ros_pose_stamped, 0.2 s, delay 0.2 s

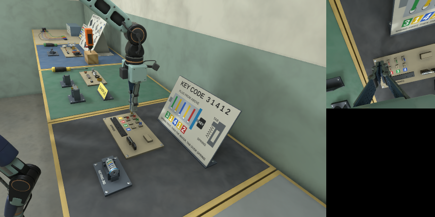R 631 155 50, 0 0 -100, 50 -87 0, 1. Camera 698 -536 437, 7 87 -49, 100 -3 9
pose: {position: {x: 0.6310, y: 0.1547, z: 0.0498}, orientation: {x: -0.967, y: -0.256, z: 0.002, w: 0.001}}
gripper: {position: 0.0007}

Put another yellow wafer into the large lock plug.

pose: {position: {x: 0.6300, y: 0.1409, z: 0.0731}, orientation: {x: -0.967, y: -0.256, z: 0.002, w: 0.001}}
gripper: {position: 0.0000}
